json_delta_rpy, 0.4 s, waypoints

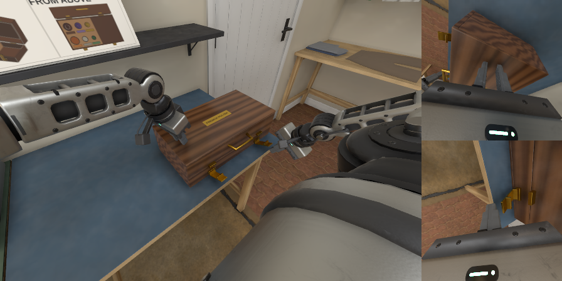R 267 -507 30, 50 -1 -87, 87 -1 50, 0. L 440 -213 145, 7 -30 -95, 97 23 0, 20. Base. Head -40 45. Camera 102 -52 498, 54 -45 -71, -64 -77 0

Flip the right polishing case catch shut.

{"right": {"position": {"x": 2.1, "y": 0.1, "z": -0.5}}, "left": {"position": {"x": 0.0, "y": 0.3, "z": -1.3}}, "base": {"forward": -0.2, "left": 0.0, "turn_left": 0.0}}
